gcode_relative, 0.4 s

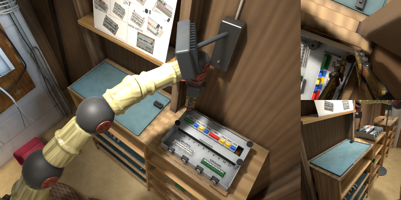R 748 -277 110, 1 -1 -100, 95 32 0, 22. Base. Camera 161 -456 919, 51 35 -79, 55 -84 -1

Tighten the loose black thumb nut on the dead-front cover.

G91 G1 X-0.3 Y-0.6 Z-0.2 A-0.1 B0.1 C2.6 S37.4
